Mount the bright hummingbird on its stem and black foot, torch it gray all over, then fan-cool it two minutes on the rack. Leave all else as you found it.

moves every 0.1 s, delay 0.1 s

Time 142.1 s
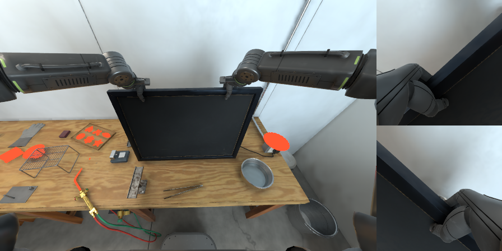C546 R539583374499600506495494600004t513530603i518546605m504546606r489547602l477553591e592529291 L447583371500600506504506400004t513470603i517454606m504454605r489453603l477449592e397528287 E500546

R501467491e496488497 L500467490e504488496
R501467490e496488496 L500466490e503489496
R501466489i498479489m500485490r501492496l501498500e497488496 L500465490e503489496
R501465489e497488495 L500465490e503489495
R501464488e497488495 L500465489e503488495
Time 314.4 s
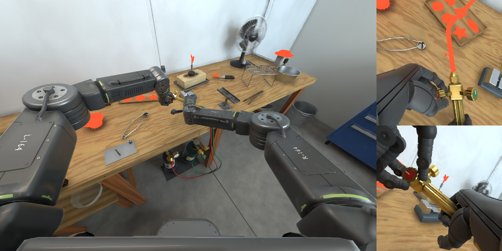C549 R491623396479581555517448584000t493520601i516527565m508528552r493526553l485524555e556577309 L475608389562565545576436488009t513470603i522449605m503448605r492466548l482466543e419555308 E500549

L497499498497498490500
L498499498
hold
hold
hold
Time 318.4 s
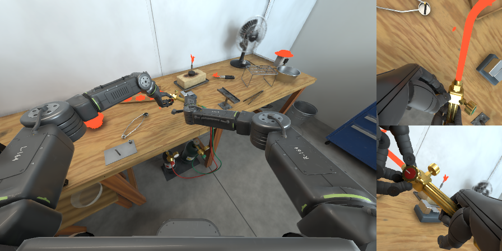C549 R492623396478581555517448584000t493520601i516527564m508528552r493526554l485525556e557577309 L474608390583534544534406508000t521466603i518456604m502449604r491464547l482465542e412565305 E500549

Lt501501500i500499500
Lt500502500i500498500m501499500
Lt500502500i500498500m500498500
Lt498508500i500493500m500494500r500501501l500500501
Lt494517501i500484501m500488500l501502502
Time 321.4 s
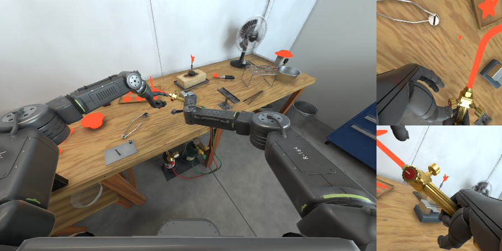C549 R492623396478581555518448584000t493520601i516527564m508528552r493526554l485525556e556577309 L466605385583534544534406509035t513485604i520437606m505437605r492467555l482468550e404564300 E500549

Lt500522500i496478499m500523469
Lt500520498i495483497m501515467
Li496491498m501505480
Lm500500490
Lm500500495
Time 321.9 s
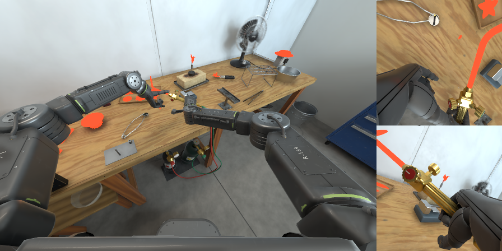C549 R492623396478581555518448584000t493520601i516527564m508528552r493526554l485525556e556577309 L466605385583534544534406509059t512509604i514412604m505463567r492467555l482468550e404564300 E500549

hold
R501498498500500499500 L499494497t500495501i499505501
R501499498501499497500 L496486496t500489501i500511501
R501500499502498493500 L495483495501501503500t500487501i500513501
R501501499504497490500 L496488495502504509500t500487500i500513500
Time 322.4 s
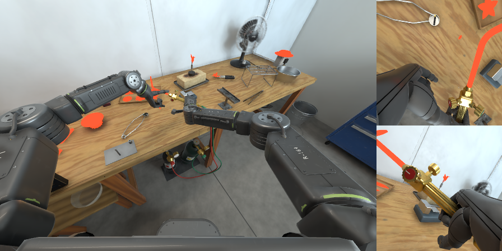C549 R492623396479581555517448584000t493520601i516527564m508528552r493526554l485525556e556577309 L466604385583534544534406509052t513505604i512417605m505463563r492467555l482468550e403563300 E500549

R501501499505497487500 L500498496502507515500t500488500i500513500
R501502499505496485500 L503508497503509519500t500488500i500512500
R501502499505496484500 L505513499503509521500t501490500i501509500m500500499
R501503499505496483500e490497501 L506516499504509522500t500501500i500501500m501500500
R501502499505496483500 L506517498504510522500t500498500i500501500
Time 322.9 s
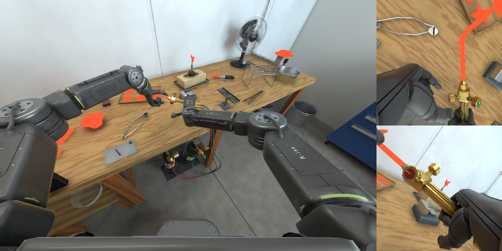C549 R492625396490580559505441581000t493520601i516527564m508528552r493526554l485525556e554577310 L465604384579547539550414503024t513486605i513437605m505463562r492467555l482468550e405560301 E500549

R501502499505496483500 L506517498504510523500t500492499i500510499m500500499
R501502499506496484500 L507517498503510523500t502477495i503523494m500500497r500500498l500500498
R501502499506496484500 L507517499503509523500t500498500i500501500m499500500r500499500l500499500e525493512
R502503498506496484500 L507518498503509522500t500507501i499490502r500500501
R502503498505496483500e490499501 L507518498504510522500t499511502i498486503m500500502l500500501
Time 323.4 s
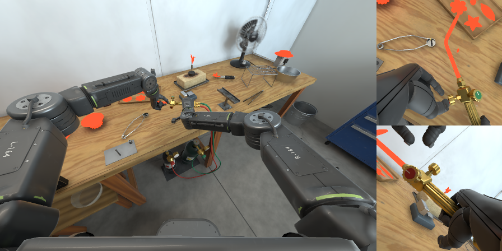C549 R493627396504576565487436576000t493520601i516527564m508528552r493526554l485525556e551577310 L467612383567567532573432491003t514473603i515451603m505463560r492466554l482467549e412558305 E500549

R501503498504496485500 L506516498503509520500
R500501499504496487500 L505513498503508518500
R500501499503497491500 L504509498502505513500t500501500
hold
hold
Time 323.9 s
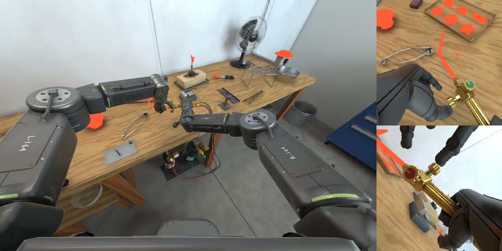C549 R494628397515570570470436571000t493520601i516527564m508528552r493526554l485525556e549577310 L469619383550582528586454480021t513484604i513438606m505463562r492467556l482467550e420557309 E500549

hold
R501497498
hold
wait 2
L503504500
L505509501501499501500
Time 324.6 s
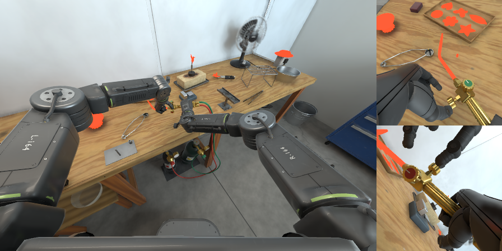C549 R494628397516569570470436570000t493520601i516527564m508528552r493526554l485525556e549577310 L469619383549583528587456479021t513484604i513438606m505463562r492467556l482467550e421557309 E500549

L507513502
L508514502501498501500
L508513503500499501500
L507512503
L506508501
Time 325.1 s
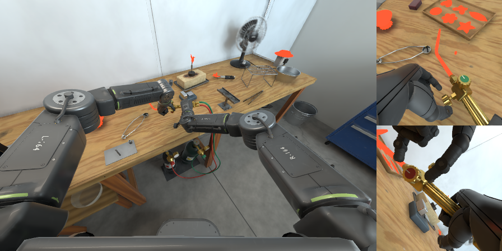C549 R494628397516569570470436570000t493520601i516527564m508528552r493526554l485525556e549577310 L471624385547583529588457480021t513484604i513438606m505463562r492467556l482467550e424559310 E500549

hold
hold
hold
L500499499
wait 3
L502498498t500497500i500504500
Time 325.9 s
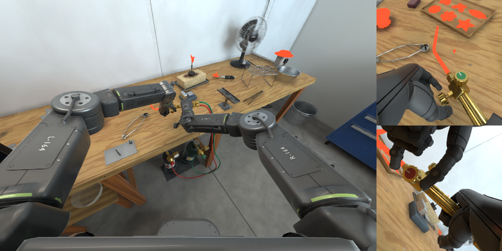C549 R494628397516569570470436570000t493520601i516527564m508528552r493526554l485525556e549577310 L472626385547583529588457480021t513484604i513438606m505463562r492467556l482467550e427561310 E500549

L503497498t500495500i500506500
L504497498t500495500i500506500
Lt500496500i500506500
Lt500496500i500506500
Lt500496500i501506500
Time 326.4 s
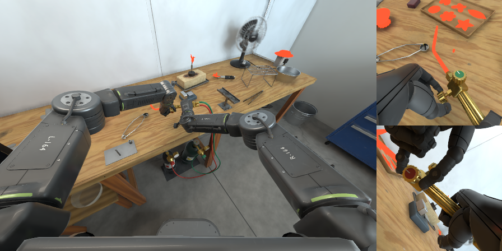C549 R494628397516569570470436570000t493520601i516527564m508528552r493526554l485525556e549577310 L473626385547583529588457480012t513478604i513445606m505463562r492467556l482467550e427561310 E500549

Lt500496500i500502499
Lt500499500i501505499
Lt501486495i503518493m500500499r500499499l500500499
Lt503472488i506531485m500500497r500500497l501500498
Lt505464481i508538477
Lt504465481m500500497r500500498l501500498
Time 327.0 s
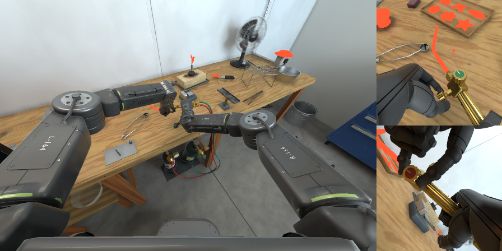C549 R494628397516569570470436570000t493520601i516527564m508529552r493526554l485525556e549577310 L473626385547583529588457480007t513475604i513448605m505463560r492466554l482467549e427561310 E500549

L500499499500500499500m500500497r500500498l501500498
L500499499500500496500r500500498
L499500499499501492500m500500497r500500498l500500498
L499500498499502489500
L498500498498502489500m500500498r500500498l500500498
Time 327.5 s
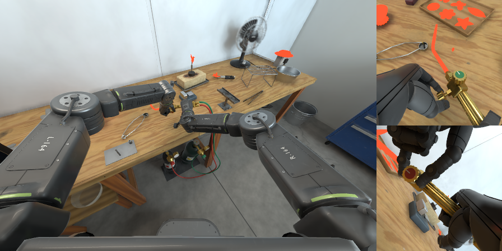C549 R494628397516569570470436570000t493520601i516527564m508529552r493526554l485525556e549577310 L473626385551581528586453480006t513474604i513448605m506463556r492467551l483467546e426561310 E500549

L498499499499501491500m500500498r500500498
hold
hold
Rr499502495 L499498499t505472484i505523485m500499498r500499499l500499499
Rr498502494l501501498
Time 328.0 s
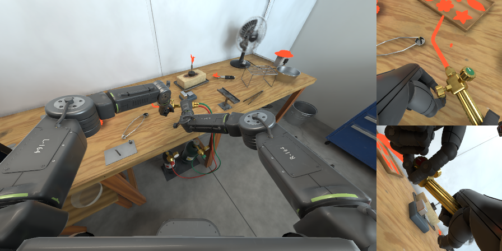C549 R494628397516569570470436570000t493520601i516527564m508528551r493528555l485525555e549577310 L473626385559577526581445480000t510465601i515461601m506463554r492467549l482467544e423563309 E500549

Lt510473485i505521486
Ri499499497l501501498 Lt508484491i504517488r499499499l500499499
Rr499503496l501501498
hold
Lt506490494i502511492m500501501
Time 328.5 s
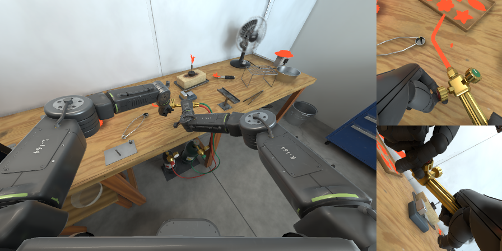C549 R494628397515570570471436571000t493520601i516528563m508529551r492527553l484525553e549577310 L473627385559576526581445480000t509451595i517473596m506461553r491465547l482465543e422563309 E500549

Rt499501499 Lt502505503i499494503m500500502r500500502l501501503
Rl501501497 Lt502525509i496473509m500501504r500501505l501502506
Lt502531509i496469508m500502506l500501504
Lt503533507i496470506m500500505
R500498498i499499497 Lt503523503i498483502m500500503r500500502l500500501
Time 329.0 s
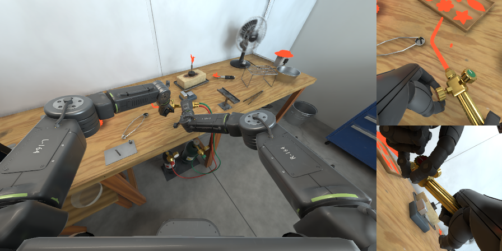C549 R494628397516570570470436571000t492521600i516527563m508529551r492527553l484525553e549577310 L473626385559576527581445480006t509474603i514447604m505463558r491466552l482467548e422563309 E500549

Ri500499496 Lt503508501m500500502
Lt502500500m500501503r500500502l500500501
Lt501497500r500500502l500500501
Ll500500501
hold
Ll501500501
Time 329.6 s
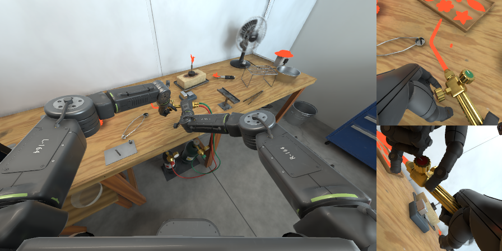C549 R494628397516569571469436570000t492521600i516527561m508528551r492527553l484525553e549577310 L473626385559576526581445480023t513485605i512436605m505463563r491466555l482467550e423563309 E500549

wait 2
L500498498
L499497497
L498496497
L498495497
L497495497
L497495497
L497495497
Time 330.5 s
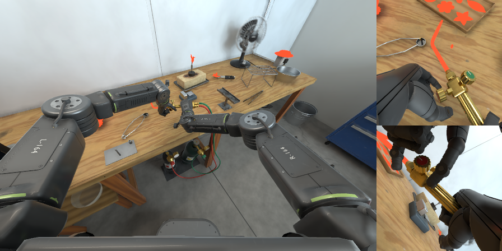C549 R494628397516569571469436570000t492521600i516527561m508528551r492527553l484525553e549577310 L472625385559576526581445480023t513485605i512436605m505463563r491466555l482467550e422562309 E500549

L497495497
L497495497
L497495497
L497494497
L497494497
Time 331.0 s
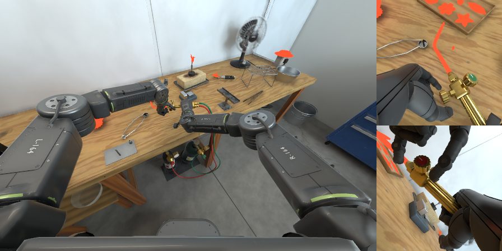C549 R494628397516569571469436570000t492521600i516527561m508528551r492527553l484525553e549577310 L471623384559576527581445480023t513485605i512436605m505463563r491466555l482467550e420561308 E500549

L497494497
L497495497
L497495497
L497495497
L497494497
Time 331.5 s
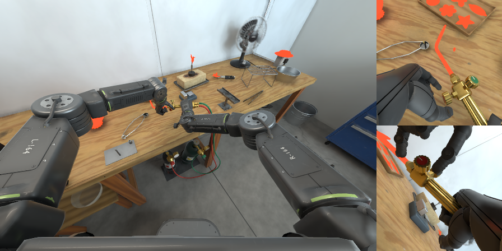C549 R494628397516569571469436570000t492521600i516527561m508528551r492527553l484525553e549577310 L470622384559576527581445480023t513485605i512436605m505463563r491466555l482467550e418561308 E500549

L497494497
L497494497
L497494497
L497495497
L497495497
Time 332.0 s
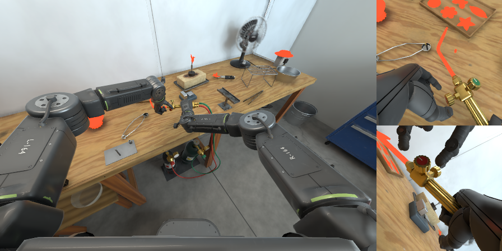C549 R494628397516569571469436570000t492521600i516527561m508528551r492527553l484525553e549577310 L468620383559576526581445480023t513485605i512436605m505463563r491466555l482467550e417560307 E500549

L498495497
L498494497
L498494497
L497494497
L497495497
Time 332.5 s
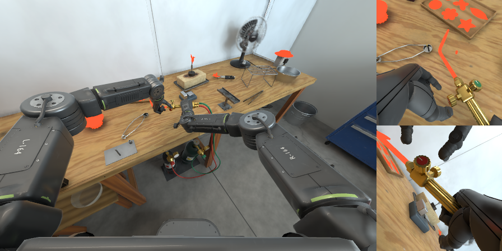C549 R494628397516569571469436570000t492521600i516527561m508528551r492527553l484525553e549577310 L467618383559576526581445480023t513485605i512436605m505463563r491466555l482467550e415559306 E500549

L497495497
L497495497
L497494496
L497494496
L498493496
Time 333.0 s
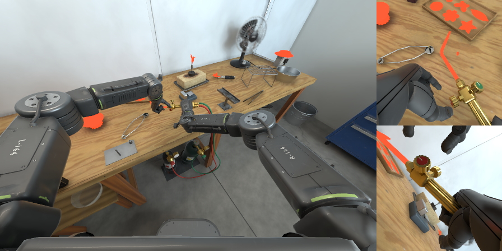C549 R494628397516569571469436570000t492521600i516527561m508528551r492527553l484525553e549577310 L466617382559576526581445480023t513485605i512436605m505463563r491466555l482467550e414558306 E500549

L499492496e500494501
L500491495
L501489494499499501500
L501488494
L502487494499498502500
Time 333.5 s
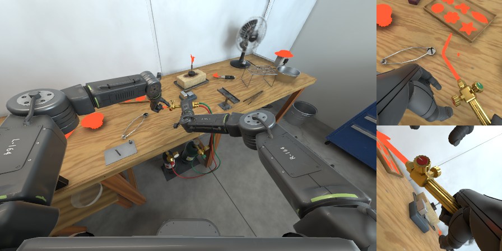C549 R494628397516569571469436570000t492521600i516527561m508528551r492527553l484525553e549577310 L465614381559577527581445480023t513485605i512436605m505463563r491466555l482467550e413556305 E500549

L503487493499498501500
L503487492499498501500
L503487493499498501500e504488501
L502489494499499501500e503491501
Le504494502
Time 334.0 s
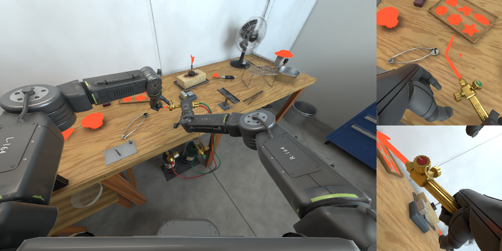C549 R494628397516569571469436570000t492521600i516527561m508528551r492527553l484525553e549577310 L466609379557578527582446483023t513485605i512436605m505463563r491466555l482467550e413551305 E500549

hold
hold
hold
hold
L502495497500499501500
L502491495499499501500e505490501
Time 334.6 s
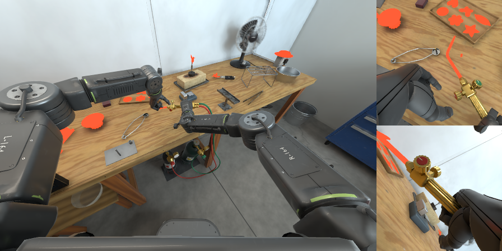C549 R494629397516569571469436570000t492521600i516527561m508528551r492527553l484525553e549577310 L466609378556578526583446484023t513485605i512436605m505463563r491466555l482467550e413552305 E500549

L503488494499498501500e506485501
L503486493e504486500
L503485493499498501500e505485500
L503486492e504487500
R500498499 L503488493499498502500e506486500
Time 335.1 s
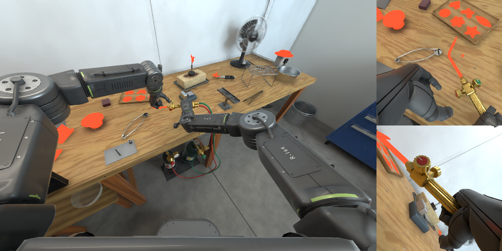C549 R494628397516569570469436570000t492521600i516527561m508528551r492527553l484525553e549577310 L467604376555579527584447486023t513485605i512436605m505463563r491466555l482467550e414545305 E500549

L503489493e507486501
L503491495498499501500e506489500
L502493496498499499500e505490500
L502495497498499497500e503492499
L501498497499499496500e501495499
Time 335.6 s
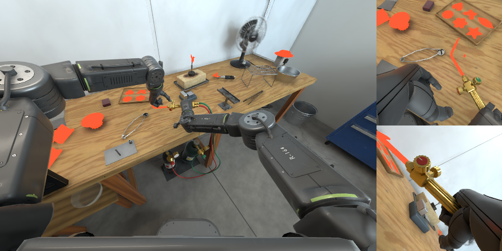C549 R494628397516569571469436570000t492521600i516527561m508528551r492527553l484525553e549577310 L468601375554580526584448488023t513485605i512436605m505463563r491466555l482467550e415541305 E500549

L501500498499499495500
L501502499499499495500
L501502500499499495500
L501503500499500495500
L501503499500500496500
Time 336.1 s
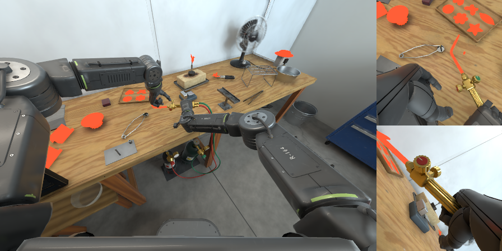C549 R494628397516569571469436570000t492521600i516527561m508528551r492527553l484525553e549577310 L468601375558577526581442490023t513485605i512436605m505463563r491466555l482467550e414540304 E500549

L501503499500500496500
L501503499500500495500
L501503500499500495500
L501503500499499495500
L501503500499499495500
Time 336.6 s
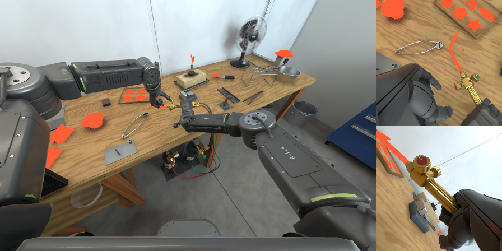C549 R494628397516569571469436570000t492521600i516527561m508528551r492527553l484525553e549577310 L469602375563574525577437491023t513485605i512436605m505463563r491466555l482467550e413542304 E500549

L501503499499499495500
L501504499499500495500
R500497497 L501504499499500495500
R500497496500499501500 L501503500499500495500
R500496495502499506500 L501503500499500495500
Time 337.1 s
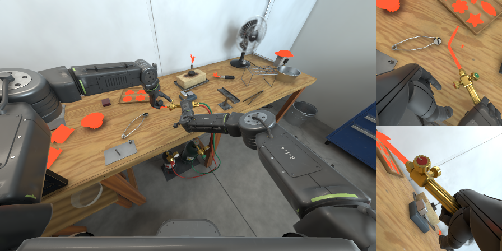C549 R494628397516569570469436570000t492521600i516527561m508528551r492527553l484525553e549577310 L469604376567570525573432493023t513485605i512436605m505463563r491466555l482467550e411544304 E500549

R501496495504499512500 L502503500500499495500
R501496494506499518500 L502503499500499495500
R501496493507499522500e507513497 L501503499500499495500
R501497492508499524500e507514495 L501503499499500495500
R501496492509499525500e505515495 L501503500499500495500
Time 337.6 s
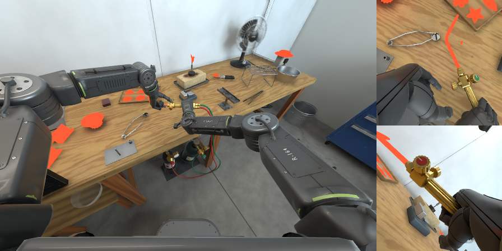C549 R493627396505567574479428566000t492521600i516527561m508528551r492527553l484525553e552579309 L470605376571566525569428494023t513485605i512436605m505463563r491466555l482467550e410547304 E500549

R501497492509499525500e504517494 L501504500499500495500
R501496492509499524500e502517494 L501504500499499496500
R501497493507499521500e502515494 L501503499499500496500
R501496494506499517500e499513496
R501498495504499511500e498507498 L501501499500500498500
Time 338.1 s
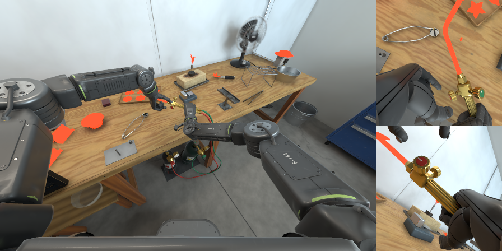C549 R493626393485556581503418557000t492521600i516527561m508528551r492527553l484525553e554585307 L470607377575561524564423495023t513485605i512436605m505463563r491466555l482467550e409549303 E500549

Re498504499 L501500499
hold
hold
hold
hold
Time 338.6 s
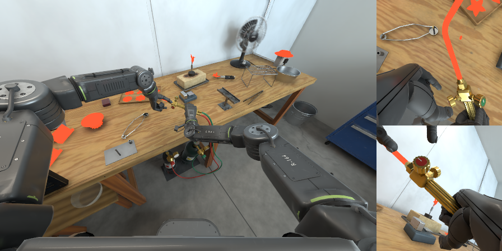C549 R492626393479551583510417554000t492521600i516527561m508528551r492527553l484525552e554587306 L470607377576560524563422495023t513485605i512436605m505463563r491466555l482467550e409550303 E500549

L504502500
L508504501500500499500
L511507502
L512508503500499499500
L512509503500499499500
L512508502500499499500
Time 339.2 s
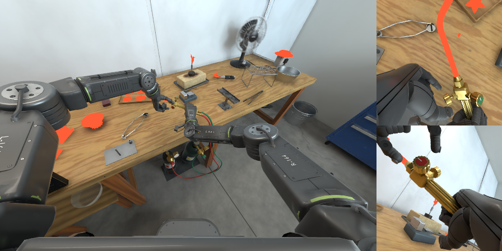C549 R492626393479551583510417554000t492521600i516527561m508528551r492527553l484525552e554587306 L473609378577559524562422496023t513485605i512436605m505463563r491466555l482467550e411551305 E500549

L509506501
hold
hold
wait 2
Lt500494500i500505500
hold
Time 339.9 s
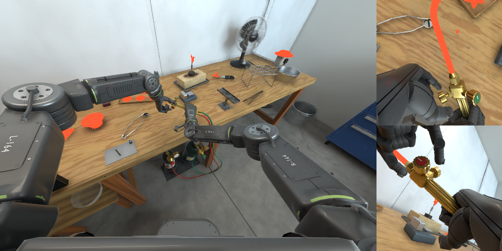C549 R492626393479551583510417554000t492521600i516527561m508528551r492527553l484525552e554587306 L475612379577559524561421496023t513485605i512436605m505463563r491466555l482467550e414553306 E500549

Lt500494500i500505500
Lt500495500i500505500
Lt500495500i500505500
Lt500495500i500505500
Lt500494500i500505500
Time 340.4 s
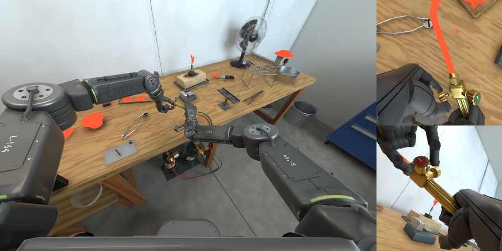C549 R492626393479551583510417554000t492521600i516527561m508528551r492527553l484525552e554587306 L476612379577559524561421496011t513477605i513444605m505463563r491466555l482467550e414553306 E500549

Lt500496499i500504499
Lt501488496i502512496m500500498r500500498l500500499
Lt502480492i504519492m500500497l500500498
Lt502477491i504521491r500500497
Li503521491m500500497l501500498
Lr500500498l501499498
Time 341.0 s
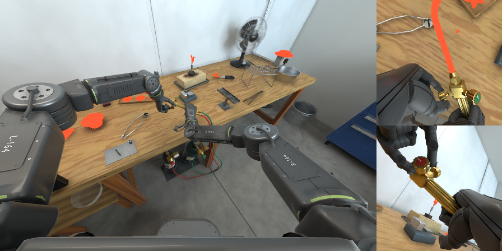C549 R492626393479551583510417554000t492521600i516527561m508528552r492527553l484525552e554587306 L476612379577559524561421496007t513474604i515447605m506463560r491466553l482467548e414553306 E500549

Lm500500497r500500498
Li504521492r500500498l500500498
hold
Lm500500498r500500498l500500498
R500498498
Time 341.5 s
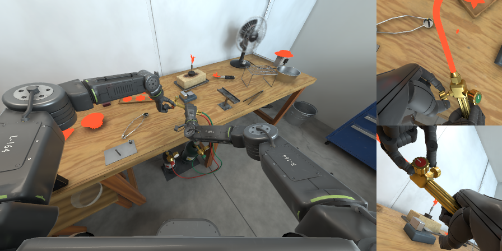C549 R492626393479551583510417554000t492521600i516527561m508528552r492527553l484525552e554587306 L476612379577559524561421496006t514474604i519447606m506463556r492466550l482467545e414553306 E500549

Lt501478491i497522490m500500498r500499498l500499498
hold
Lt502478491m500499498
Lt501489496i499512496m500500499
Lt501500500i502501500m500500501r500500501l500500501
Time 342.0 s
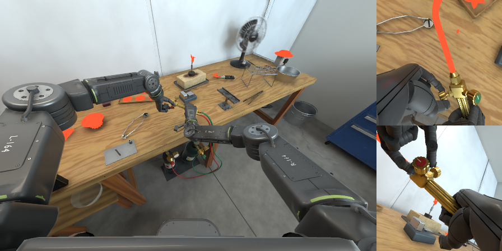C549 R492626393479552583510417554000t492521600i516527561m508528552r492527553l484525552e554587306 L475612379577559524561421496006t513474604i516447605m506463554r492465548l482466543e414553306 E500549

Lt501501500i502499500
Lt501501500i502498500
Lt500501500i501498500
Lt500502500i501498500
Lt500502500i501498500
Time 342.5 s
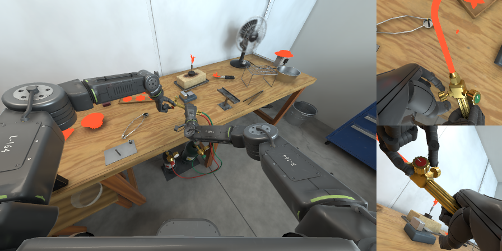C549 R492626393479552583510417554000t492521600i516527561m508528552r492527553l484525552e554587306 L475612379577559524561421496010t514476605i518444606m506463555r492466549l482466544e414553306 E500549

Lt500504500i499499500m500501502r500500502l501501502
Li497499500m500501504r500502503l501501503
Lt499502500i497499500m500500505r500502503l500500503
L501499497499499500500i497499500m500500505r500501502l500500502
L500498496496496501500i497499500r500500502
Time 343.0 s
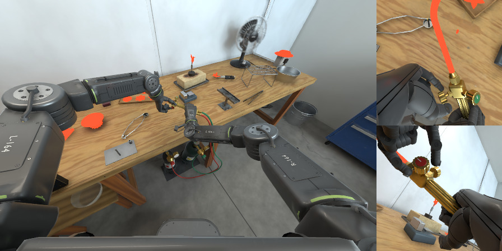C549 R492626393479551583510417554000t492521600i516527561m508528552r492527553l484525552e554587306 L475612379577559524561421496015t513480605i516441606m506463560r492467552l482466547e414553306 E500549

L500498496495495501500l500500501
L500498497495496501500i498500500m500500501l500500501
Lr500500501l500500501
L501498498l500500501
Lr500499502l500501501
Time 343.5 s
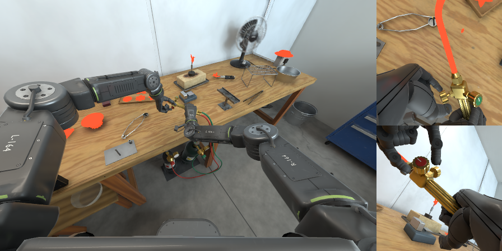C549 R492626393479551583510417554000t492521600i516527561m508528552r492527553l484525552e554587306 L475611378576561524562422503016t513480605i513441606m506464562r492467554l482466549e415552306 E500549

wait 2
Lt500497500i500504500
Lt499495500i500506500
Li500507500
Lt500495500i500503500
Lt500495500i500501499
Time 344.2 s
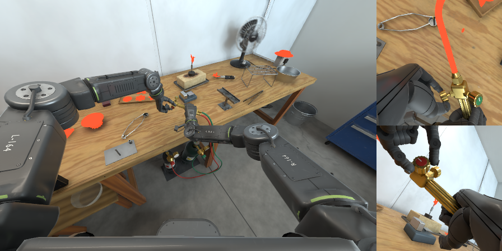C549 R492626393479551583510417554000t492521600i516527561m508528552r492527553l484525552e554587306 L475611378576561524562422503009t512476605i512445606m506464562r492466556l482467550e415552306 E500549

Lt500496499i501509498
Lt501488496i503518495m500500498r500500498l501500499
Lt502481493i504525491m500500497l501500498
Lt503478492i505524490r500500497
Lm500500497l501500498
Lr500500498l501500498
